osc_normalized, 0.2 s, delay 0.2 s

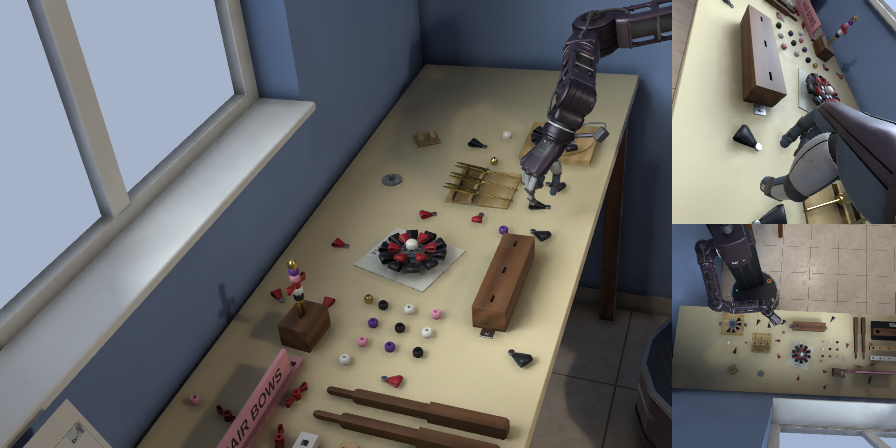R 527 121 70, -3 -2 -100, 84 55 -3, 24, tips 12 14 104, 13 65 105, 6 37 62, -9 34 55, -18 33 50. Base. Camera 730 1578 1021, 13 -82 -55, -99 -6 -13

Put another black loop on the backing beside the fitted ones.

[0.009, 0.021, -0.037, 0.010, -0.004, 0.011, 0.41, 0.000, 0.000, 0.000, 0.000, 0.000, 0.000, 0.000, 0.000, 0.000, 0.000, 0.000, 0.000, 0.000, 0.000, 0.000, 0.000, 0.000, 0.000]
